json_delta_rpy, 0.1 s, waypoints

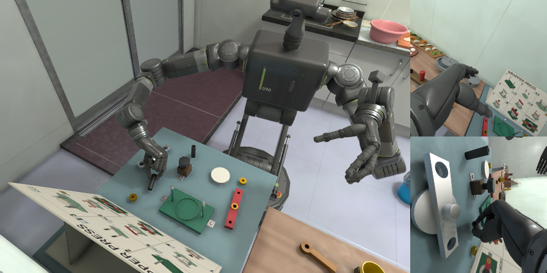R 572 -324 809, 62 12 -77, -18 98 0, 4, tips 15 33 124, 16 60 125, 7 44 69, -9 40 61, -21 39 55. L 533 157 1095, 55 -73 -40, -82 -57 -9, 96, tips 15 12 123, 21 -106 124, 4 -106 125, -13 -107 122, -28 -104 102. Camera 998 -26 1515, -68 -20 -71, -34 94 6

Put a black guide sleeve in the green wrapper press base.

{"right": {"position": {"x": 0.6, "y": 0.6, "z": 5.9}, "rotation": {"roll": 0.1, "pitch": 0.2, "yaw": 0.2}, "grip": 0.01, "thumb": {"thumb_x": 1.1, "thumb_y": 5.1, "thumb_z": -2.1}, "index": {"index_x": 0.8, "index_y": -5.0, "index_z": -2.1}, "middle": {"middle_x": 0.0, "middle_y": 1.1, "middle_z": -3.4}, "ring": {"ring_x": -1.0, "ring_y": 1.1, "ring_z": -2.1}, "little": {"little_x": 0.1, "little_y": 1.0, "little_z": -1.7}}, "left": {"position": {"x": 0.6, "y": 0.5, "z": -0.4}, "rotation": {"roll": -0.1, "pitch": -0.1, "yaw": 0.0}}}
